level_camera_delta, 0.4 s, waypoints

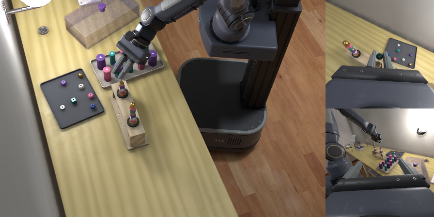R 115 1237 1527, -39 10 -92, -92 6 39, 110. L -111 1313 986, -53 67 -51, -70 -1 72, 20. Base. Camera 1537, 3 84 54, 100 -3 0

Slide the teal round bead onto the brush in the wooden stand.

R500500500500500500500 L504501505500500500497
